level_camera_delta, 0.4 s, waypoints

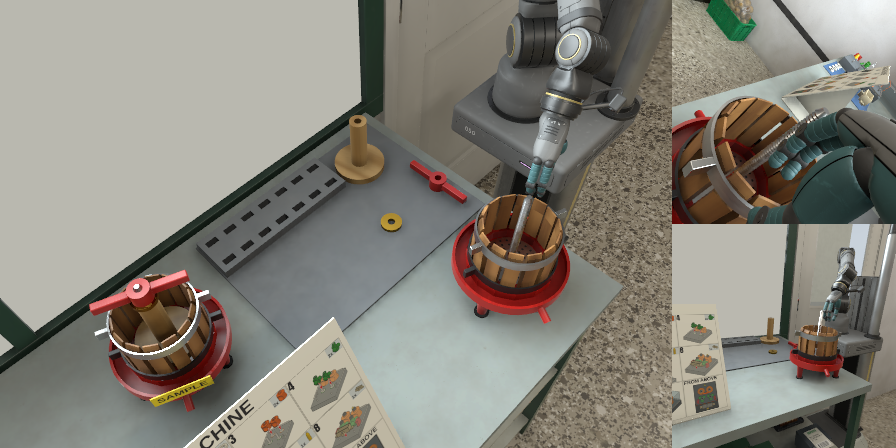R 303 807 672, 0 100 -8, -55 -7 -83, 33, tips 12 17 104, 20 62 105, 5 62 105. Base. Camera 1024, -5 80 59, 100 6 0

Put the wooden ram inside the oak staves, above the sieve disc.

R501536505501497501500t500500500i500500500m500500500 B500500500
